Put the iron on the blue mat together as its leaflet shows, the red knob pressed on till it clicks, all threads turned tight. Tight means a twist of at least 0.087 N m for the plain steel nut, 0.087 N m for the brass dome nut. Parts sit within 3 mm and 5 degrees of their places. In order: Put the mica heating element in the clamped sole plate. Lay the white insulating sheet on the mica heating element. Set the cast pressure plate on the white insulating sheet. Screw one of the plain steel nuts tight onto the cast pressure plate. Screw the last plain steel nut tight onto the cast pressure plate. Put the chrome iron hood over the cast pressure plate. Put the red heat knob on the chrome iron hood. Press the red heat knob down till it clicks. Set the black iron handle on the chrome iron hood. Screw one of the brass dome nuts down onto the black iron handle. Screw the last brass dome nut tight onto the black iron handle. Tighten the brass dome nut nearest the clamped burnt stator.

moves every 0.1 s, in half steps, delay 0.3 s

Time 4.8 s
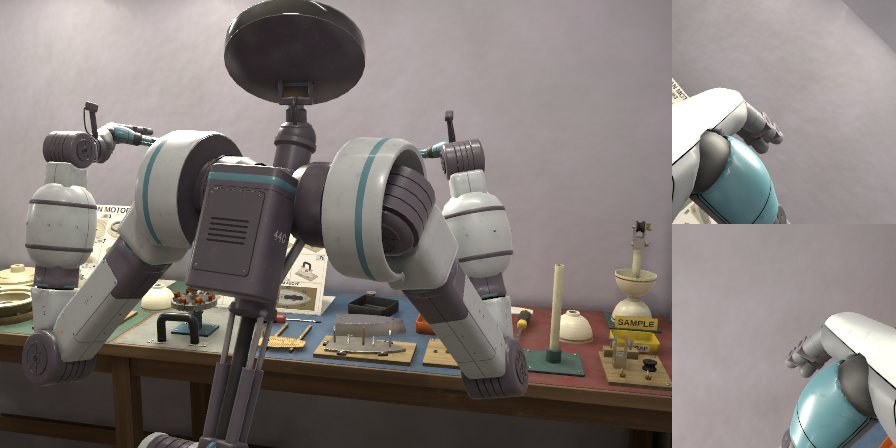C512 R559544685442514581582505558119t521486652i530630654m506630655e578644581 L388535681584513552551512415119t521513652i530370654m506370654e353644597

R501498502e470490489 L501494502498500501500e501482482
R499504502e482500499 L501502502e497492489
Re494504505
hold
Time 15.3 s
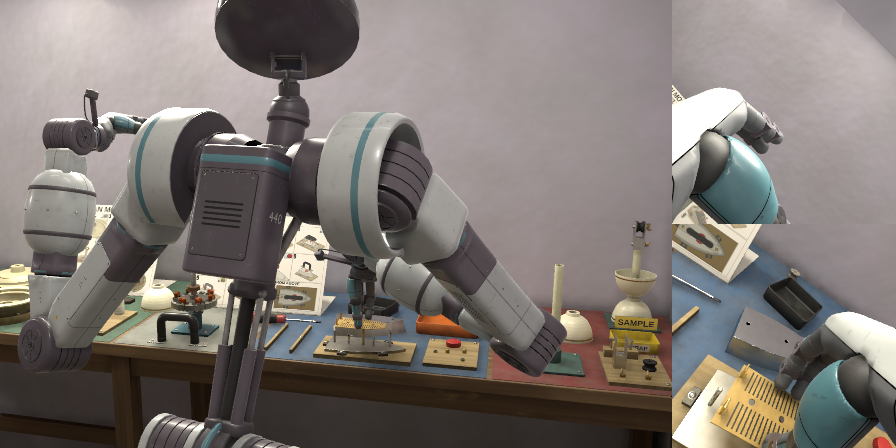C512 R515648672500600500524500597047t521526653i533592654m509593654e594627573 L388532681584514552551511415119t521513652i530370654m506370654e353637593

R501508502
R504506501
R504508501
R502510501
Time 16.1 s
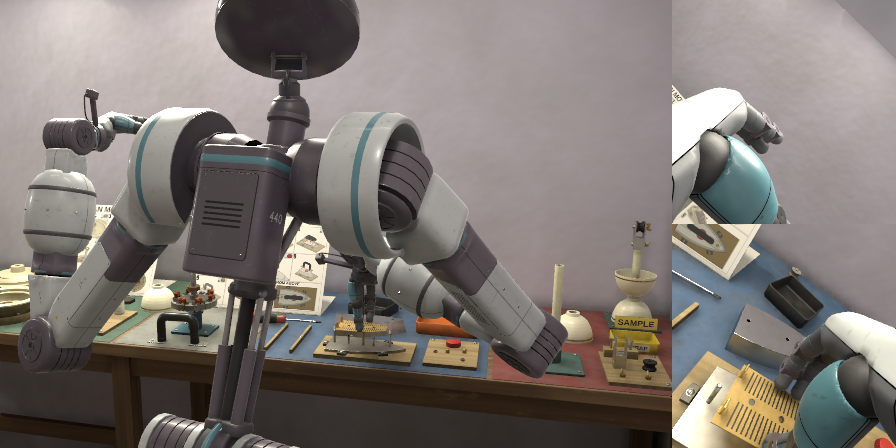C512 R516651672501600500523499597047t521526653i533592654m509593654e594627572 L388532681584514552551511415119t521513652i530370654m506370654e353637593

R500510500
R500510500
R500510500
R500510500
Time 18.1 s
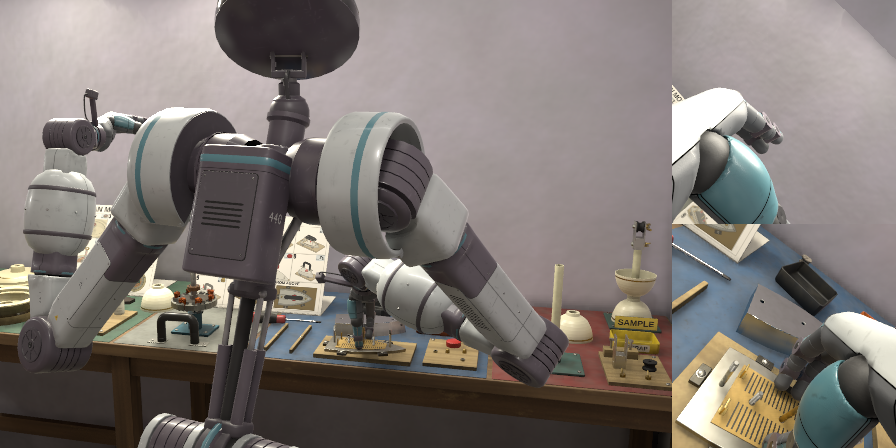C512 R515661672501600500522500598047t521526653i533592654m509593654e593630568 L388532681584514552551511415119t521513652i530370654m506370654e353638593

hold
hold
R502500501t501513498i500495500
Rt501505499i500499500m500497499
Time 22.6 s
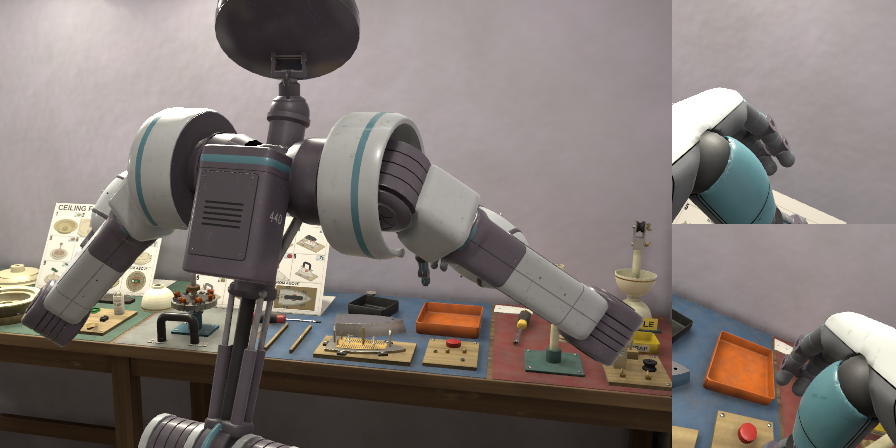C512 R565610656510597523553475581061t521517653i534599654m509599654e620608545 L443560714568554550534537413044t522477653i534414655m509411655e348625615

R592468471504516499500e531456432 L598548502499506525500t500497499i500504499m500502499e534486568
R591468467502516499500e529452429 L596548508499506525500t501481495i499511497m500510497
R589470460502516499500e526448426 L595550518499506525500t500499500i500501500m500502500
R586472455502516499500e523446423 L593554523497508524500t500498500i500499500
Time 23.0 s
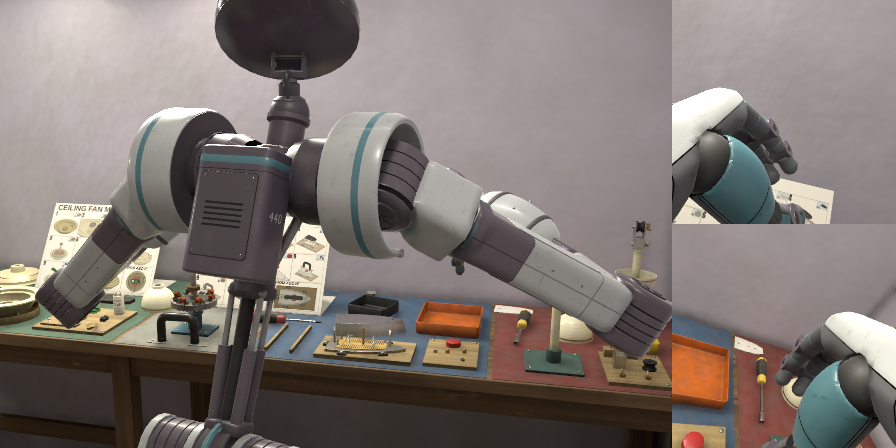C512 R582603651513596524561473575061t521517653i534599654m509599654e627599532 L461570714560564548525542413028t522468653i534419655m509418654e353621629

R583474452501518498500e521442423 L593554523497508524500t501489497i499504499m500505498
R582472447501518498500e516436424 L594552522497508524500t500502501i500497501m500498501
R580474442501518498500e514432419 L594554520497508524500
R578474440501518498500e510424417 L592556519498508522500i501494501
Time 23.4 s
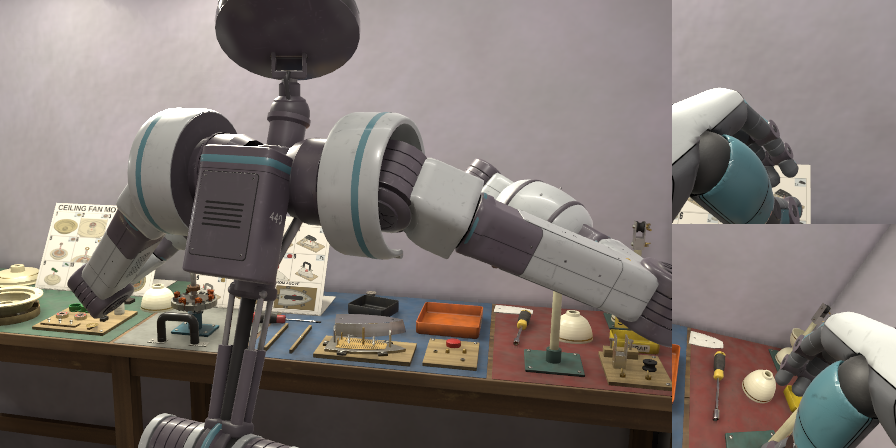C512 R604596640517596524570471565061t521517653i534599654m509599654e632587516 L483583719548576544511545411012t522457651i533425653m509424653e367620643

R573470442501518498500e507416421 L593552517498508522500
R568474445501518498500 L593554517495508524500
R556482460500514500500 L593556517495508524500
R542488477500510500500 L591558517496508522500
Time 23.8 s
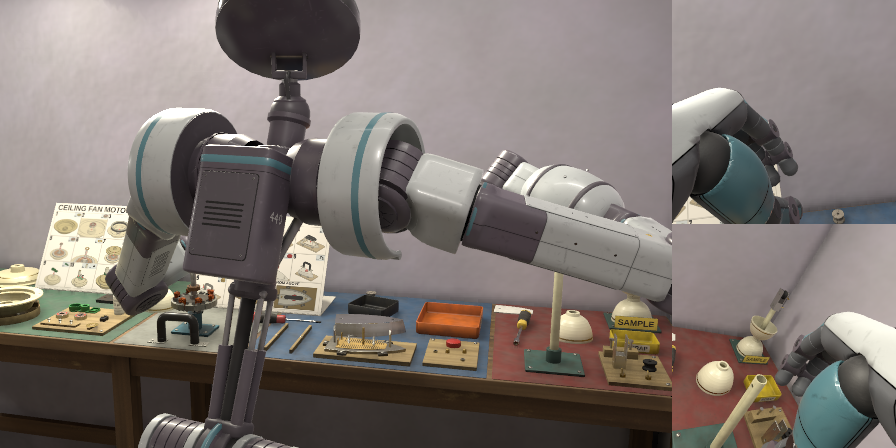C512 R620590627521595521578470555061t521517653i534599654m509599654e634570498 L503595723536585540498543410024t522464653i534420654m509420655e385623653

R524494490 L589556516496508522500
L585552515496508520500e574494524
L567540512497508516500
L546528507497506510500
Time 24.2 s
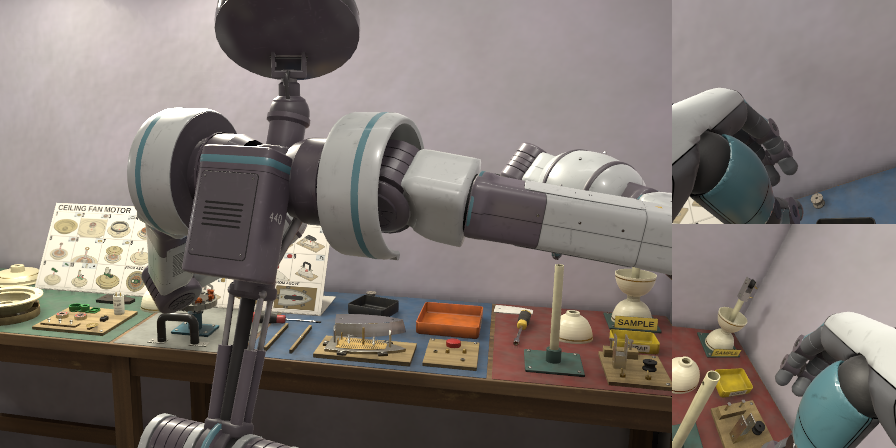C512 R628588622523595520581470550061t521517653i534599654m509599654e634560489 L520606726524590536487539409024t522464653i534420654m509420655e404624659

L522514502499502504500
hold
hold
hold
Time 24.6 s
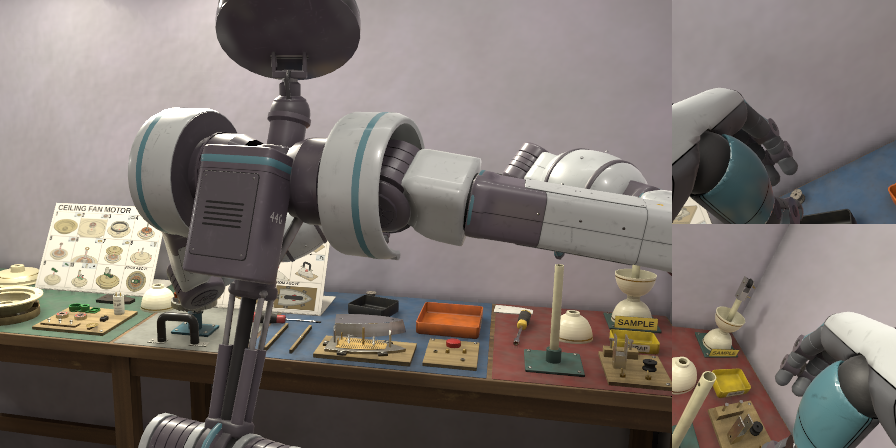C512 R628588622523595520581470550061t521517653i534599654m509599654e634560489 L531613728517593534480536409024t522464653i534420654m509420655e414622662

hold
B503500495
B510499482
L501500502 B520498464
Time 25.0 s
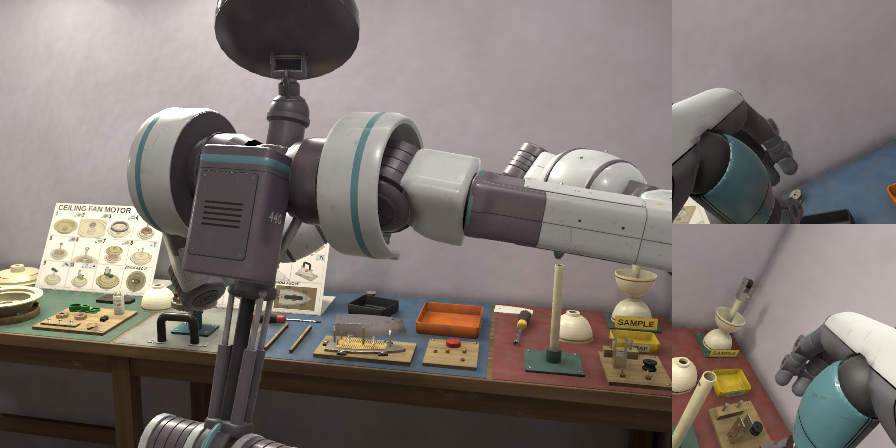C512 R628588622523595520581470550061t521517653i534599654m509599654e634559489 L531613728517593534480537409024t522464653i534420654m509420655e414622662

B529497448
B534496440
B534496441
B529497450
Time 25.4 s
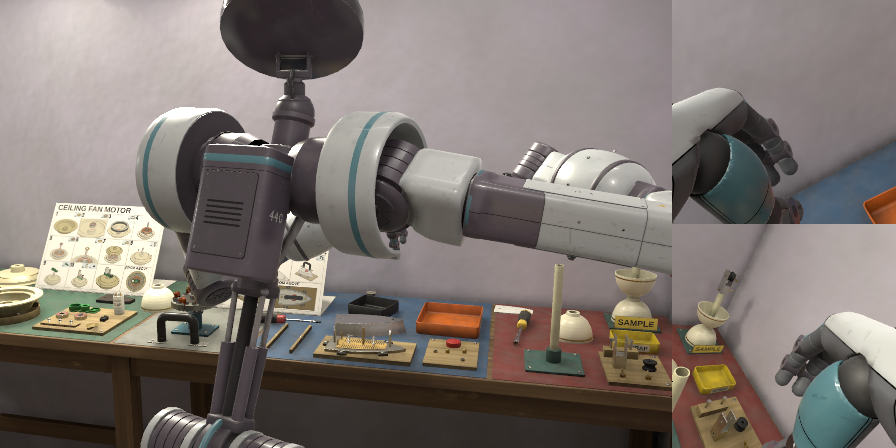C512 R642588610525595518587470540061t521517653i534599654m509599654e633559480 L558612727522593531469537412024t522464653i534420654m509420655e430622673

B520499464
R493494496 B509500482
hold
hold
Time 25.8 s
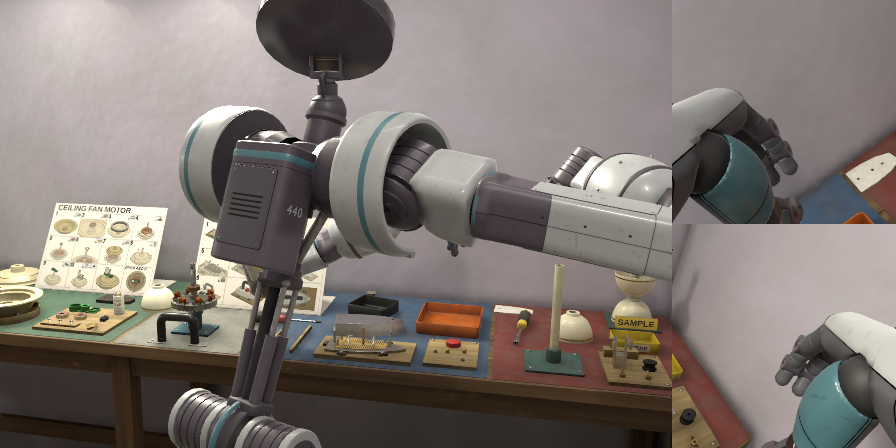C512 R658589596527595514591470528061t521517653i534599654m509599654e629559466 L590613723524593528458536417024t522464653i534420654m509420655e458622688

hold
hold
hold
hold
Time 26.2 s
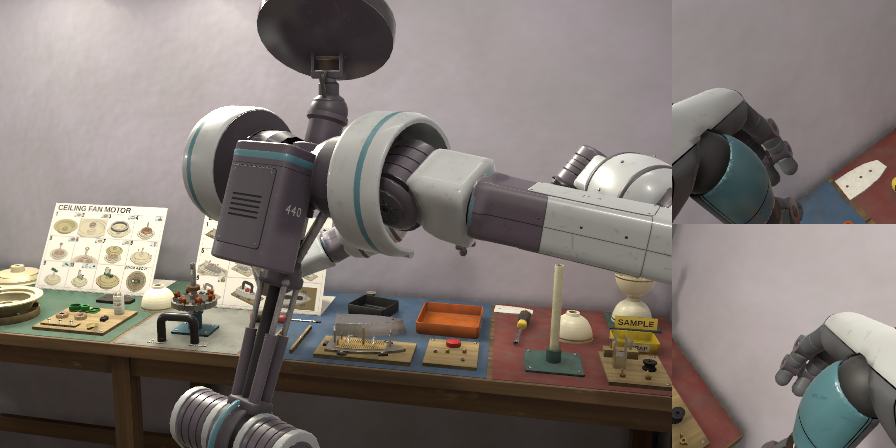C512 R656588595527595514591470528061t521517653i534599654m509599654e629559465 L589612722525593528458537417024t522464653i534420654m509420655e459622688

hold
hold
L514514508500498500500
L532530520501496502500
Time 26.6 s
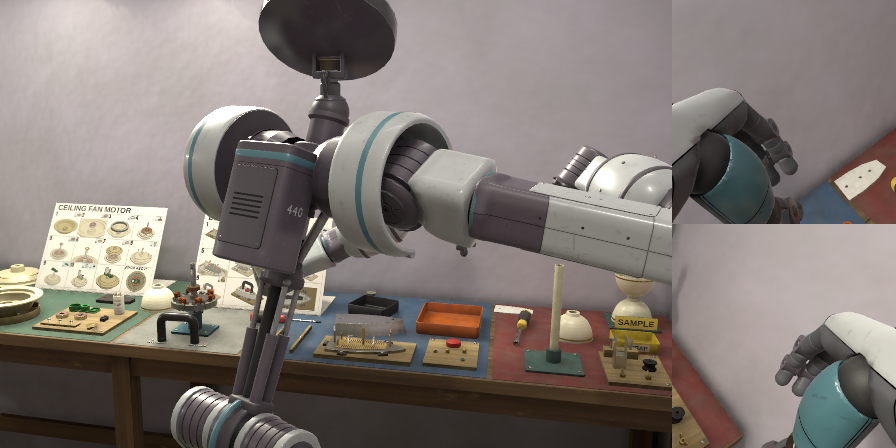C512 R657588595527595514591470528061t521517653i534599654m509599654e629560465 L590613722525593528458537417024t522464653i534420654m509420655e459622688

L549546531501494504500
L561554539501492502500
L569562543503490503500e562500487
L570564544503490503500e566494488
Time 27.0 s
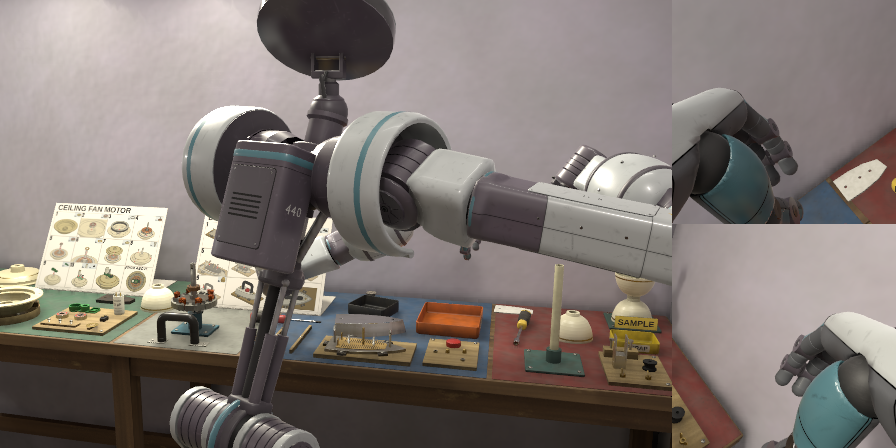C512 R656588595527595514591470528061t521517653i534599654m509599654e629560465 L597620727522593529460536416024t522464653i534420654m509420655e465623687

L570564544503490503500
L570564544503492503500
L570566544503492503500
L568564545506490502500
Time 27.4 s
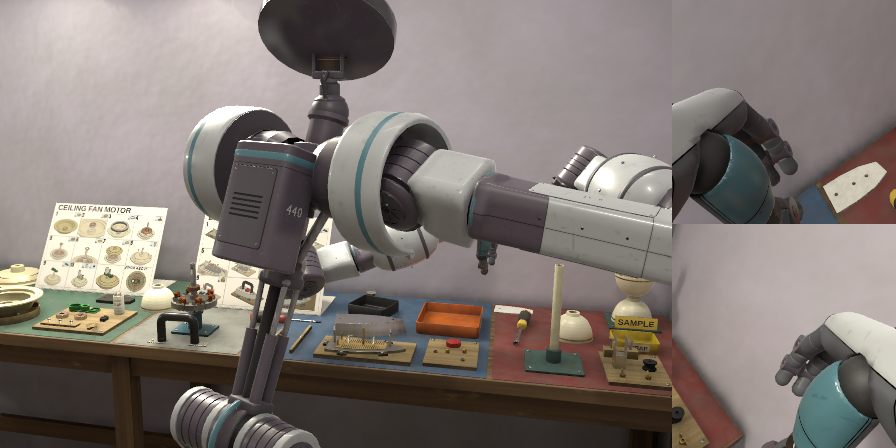C512 R656588595527595514591470528061t521517653i534599654m509599654e629560465 L612634737517593531465536413024t522464653i534420654m509420655e480622684

L563564542504490501500e575478480
L556560537504494501500
L540550533504496501500
L524542524
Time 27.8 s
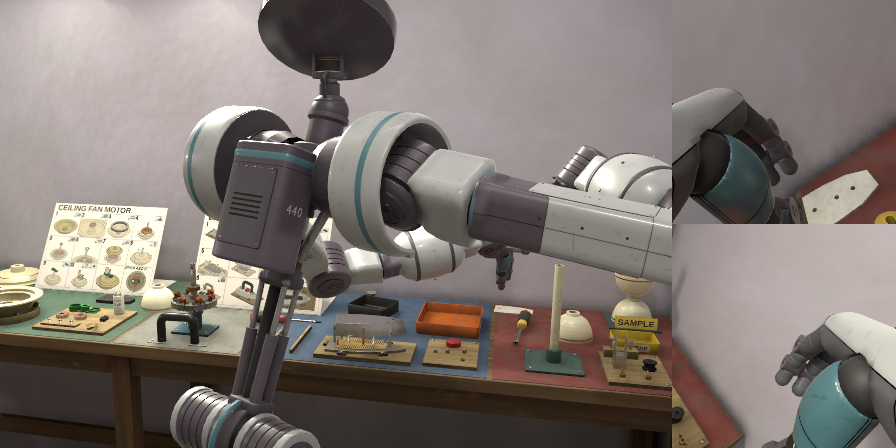C512 R656588595527595514591470528061t521517653i534599654m509599654e629560466 L625647745513593534470536412024t522464653i534420654m509420655e497619679

L515538519502498499500
L511536518
L508536517
L504532514
